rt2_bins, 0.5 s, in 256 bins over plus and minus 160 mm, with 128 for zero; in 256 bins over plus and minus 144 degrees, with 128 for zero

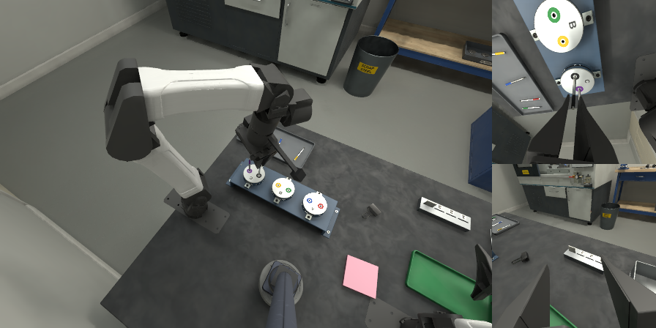R 283 -368 128, 80 53 -27, 58 -80 14, 75. L 218 177 118, 12 24 -96, -89 46 1, 14. Camera -99 36 633, 48 28 -83, 51 -86 0

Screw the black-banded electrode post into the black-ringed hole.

0 128 128 128 128 128 128 0 129 128 128 128 128 136 222
